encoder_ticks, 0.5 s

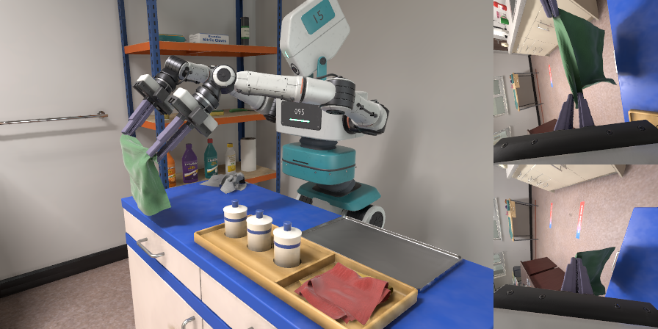R joints 118 12 -112 53 -83 55 -49, 757 -93 253, 71 12 -70, -70 0 -71, 2. L joints 108 18 -98 56 -95 56 -51, 763 103 218, 70 -18 -69, -70 0 -71, 11. Torso joints 219. Base. Camera 1114 934 404, -59 -77 -24, -79 61 -1
3390,2183,775,2645,1104,2675,1488,2,3278,2254,938,2690,963,2683,1466,11,219,0,0,2048

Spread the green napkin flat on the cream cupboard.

3387,2178,773,2636,1099,2669,1490,5,3274,2250,938,2680,960,2676,1462,5,219,0,0,2048
